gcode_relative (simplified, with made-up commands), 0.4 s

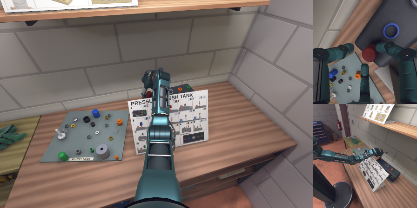R 771 46 191, 36 18 -92, -82 -41 -40, 49, tips 0 -33 152, 29 16 153, -29 16 152. Base. Camera 112 0 726, 71 0 -70, 0 -100 0

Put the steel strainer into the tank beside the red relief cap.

G91 G1 X3.0 Y3.1 Z9.6 A1.5 B-2.9 C12.3 S49.3
